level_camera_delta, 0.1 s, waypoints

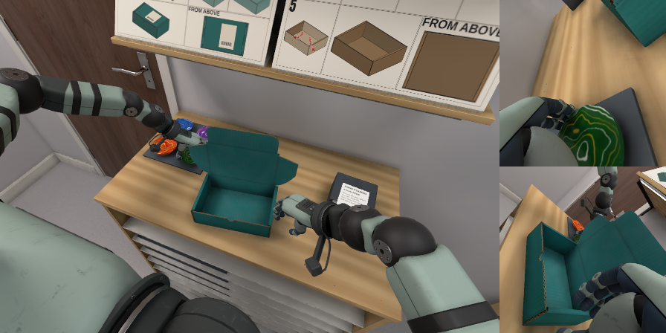R 94 503 272, -12 98 13, -61 -18 77, 30, tips 12 18 104, 18 61 105, 4 61 105, -10 61 102. L -180 630 596, 0 100 1, -99 0 -15, 81, tips 13 12 102, 17 -91 102, 4 -94 101, -11 -95 99. Base. Camera 645, 2 75 66, 100 -2 0

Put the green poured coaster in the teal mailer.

R500500501500500500501t500501500i500501500m500501500r500499500 L499507499499500500497t500495501i500501501m500501501r500506503 B501501500
